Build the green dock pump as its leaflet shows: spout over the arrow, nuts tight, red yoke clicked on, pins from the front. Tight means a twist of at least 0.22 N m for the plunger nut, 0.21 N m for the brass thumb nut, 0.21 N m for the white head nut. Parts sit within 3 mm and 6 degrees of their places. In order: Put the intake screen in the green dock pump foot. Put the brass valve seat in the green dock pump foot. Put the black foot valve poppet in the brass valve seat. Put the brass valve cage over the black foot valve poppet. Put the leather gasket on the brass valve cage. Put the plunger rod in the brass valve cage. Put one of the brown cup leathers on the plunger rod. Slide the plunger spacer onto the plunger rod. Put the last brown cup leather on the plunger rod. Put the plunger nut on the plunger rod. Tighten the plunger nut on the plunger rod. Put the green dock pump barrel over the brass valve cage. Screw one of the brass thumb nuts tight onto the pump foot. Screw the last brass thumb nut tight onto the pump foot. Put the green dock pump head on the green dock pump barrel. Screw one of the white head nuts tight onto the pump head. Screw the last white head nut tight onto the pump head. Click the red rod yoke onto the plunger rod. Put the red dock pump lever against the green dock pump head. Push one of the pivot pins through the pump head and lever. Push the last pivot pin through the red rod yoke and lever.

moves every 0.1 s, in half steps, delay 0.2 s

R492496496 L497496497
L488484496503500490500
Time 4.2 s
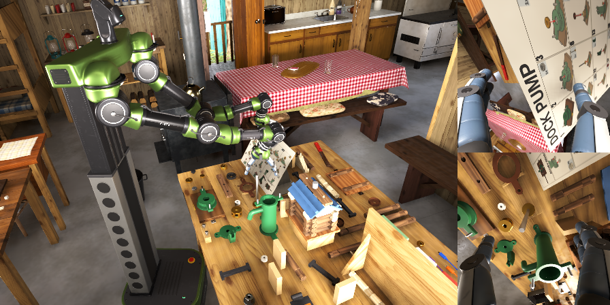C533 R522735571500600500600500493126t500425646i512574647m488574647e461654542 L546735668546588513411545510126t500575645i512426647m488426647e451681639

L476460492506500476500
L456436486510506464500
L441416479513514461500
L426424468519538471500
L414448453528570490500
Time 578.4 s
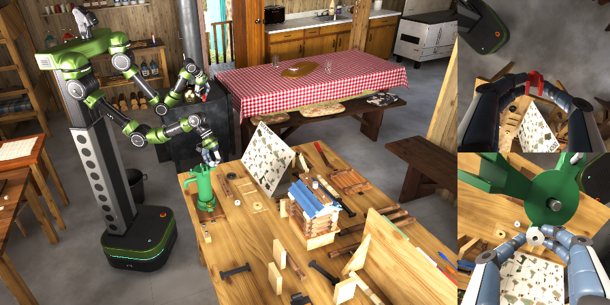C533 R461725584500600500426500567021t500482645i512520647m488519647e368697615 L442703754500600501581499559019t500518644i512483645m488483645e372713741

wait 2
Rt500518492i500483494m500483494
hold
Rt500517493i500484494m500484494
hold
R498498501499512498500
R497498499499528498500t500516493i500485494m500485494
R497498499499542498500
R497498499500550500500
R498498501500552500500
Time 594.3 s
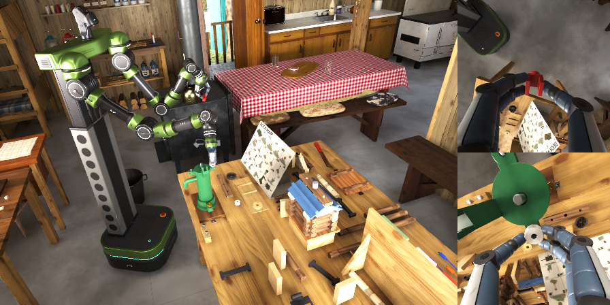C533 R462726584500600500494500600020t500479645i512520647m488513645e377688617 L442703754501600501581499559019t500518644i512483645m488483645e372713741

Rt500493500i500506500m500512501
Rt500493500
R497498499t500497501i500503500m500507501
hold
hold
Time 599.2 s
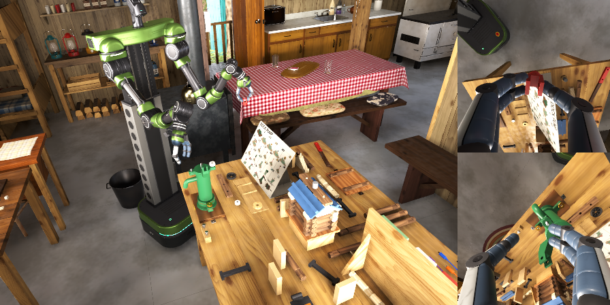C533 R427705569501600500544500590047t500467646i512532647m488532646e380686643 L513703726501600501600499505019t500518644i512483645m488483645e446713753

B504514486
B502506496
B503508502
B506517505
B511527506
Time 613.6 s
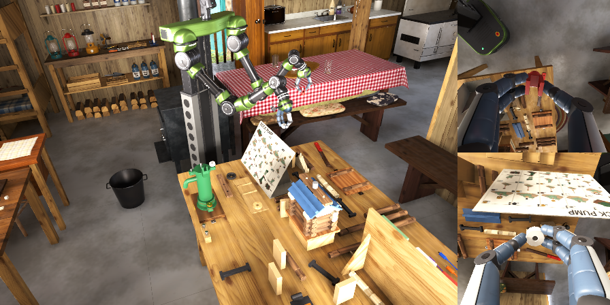C533 R558706638500600500454500589020t500482644i512520646m488518646e487695691 L609703751501600501600499505019t500518644i512483645m488483645e543713780

B485508469
B494501486
B501491491
B504478485
B505465474
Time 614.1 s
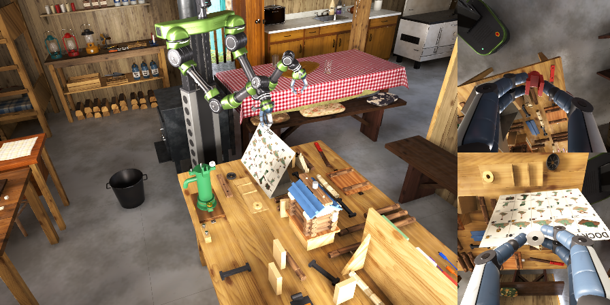C533 R536705637500600499465501594020t500482644i512520646m488518646e471695697 L601703743501600500600499493019t500518644i512483645m488483645e539713778

B505453465
B506444458
B506438453
B506435451
B506434450
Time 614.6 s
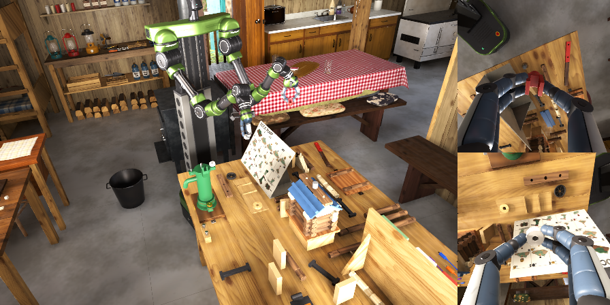C533 R502706611500600499476500597020t500482644i512520646m488518646e448695681 L578702709501600500598499482019t500518644i512483645m488483645e523713755

B506436452
B506441455
B505449461
B504459468
B503471477
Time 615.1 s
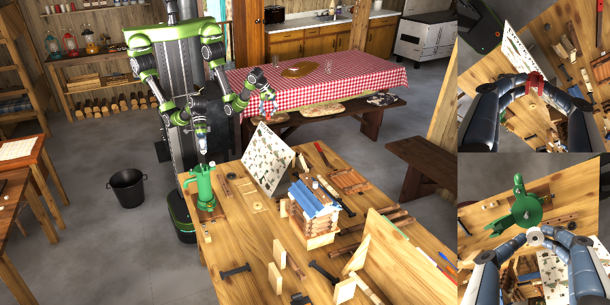C533 R442706580500600500494500600020t500482644i512520646m488518646e398695659 L535702663502600501593499464019t500518644i512483645m488483645e487713716

B502484488
hold
hold
hold
hold
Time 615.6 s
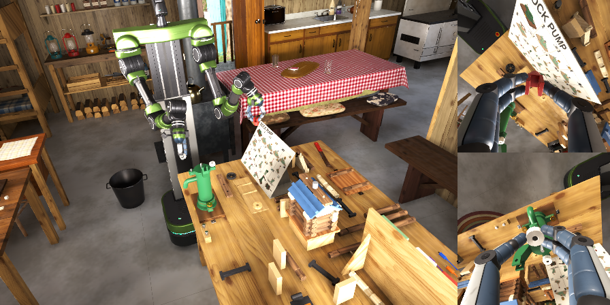C533 R428706576500600500498500600020t500482644i512520646m488518646e387695655 L524703654502600500592499460019t500518644i512483646m488483645e477713709

hold
hold
hold
hold
hold
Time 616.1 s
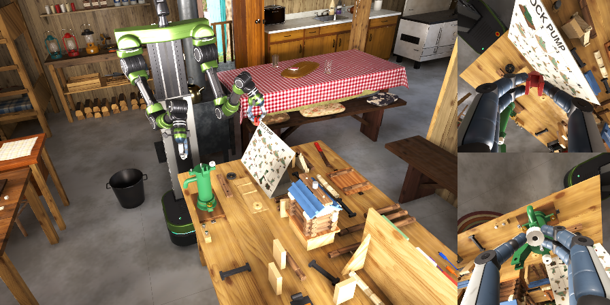C533 R428706576500600500498500600020t500482644i512520646m488518646e387695655 L524703654502600500592499460019t500518644i512483646m488483645e478713709

hold
hold
hold
hold
R508510499500492500500
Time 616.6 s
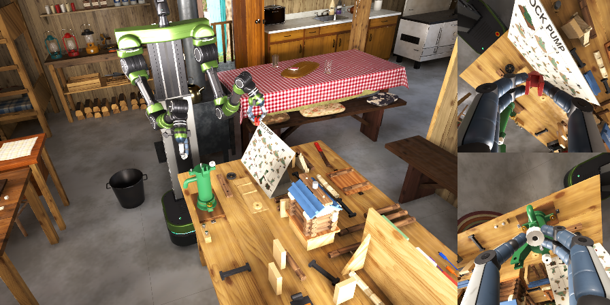C533 R429706576500600500498500600020t500482644i512520646m488518646e387695655 L525703655501600500592499460019t500518644i512483646m488483645e478713709

R523522498500486500500
R531532497500480500500
R531532497499480498500
R521522499
R511512500
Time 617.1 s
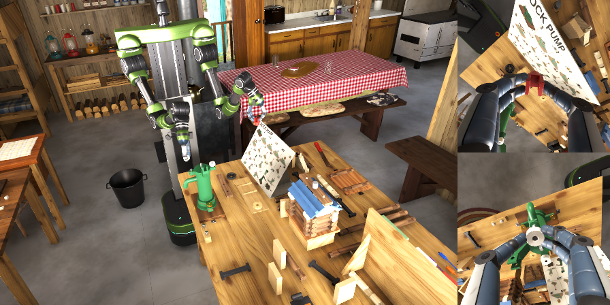C533 R432709575499600500491500600020t500482644i512520646m488518646e387695656 L524703654501600500592499460019t500518644i512483646m488483645e478713709

hold
hold
hold
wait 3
R496514501503500497500
R496532501505500492500
